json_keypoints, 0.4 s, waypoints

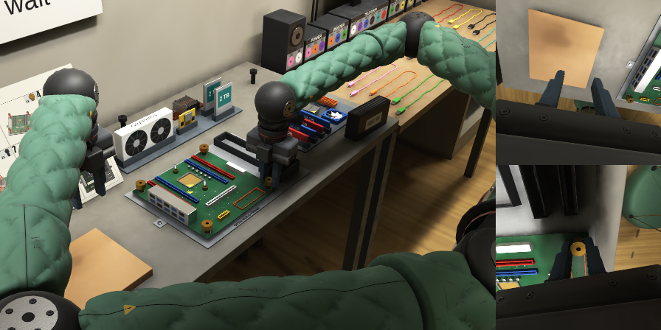R 627 -73 39, 1 0 -100, -100 -10 -1, 21. L 758 336 175, 0 0 -100, -6 -100 1, 42. Camera 50 830 823, 48 -67 -57, -80 -60 3
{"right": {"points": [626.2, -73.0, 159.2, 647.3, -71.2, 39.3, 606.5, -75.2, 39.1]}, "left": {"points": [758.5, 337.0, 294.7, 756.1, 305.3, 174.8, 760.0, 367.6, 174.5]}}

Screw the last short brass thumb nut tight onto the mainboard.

{"right": {"points": [625.1, -73.5, 158.8, 643.3, -54.5, 38.9, 608.0, -92.2, 38.7]}, "left": {"points": [758.6, 337.2, 294.5, 756.3, 305.5, 174.7, 760.2, 367.8, 174.4]}}
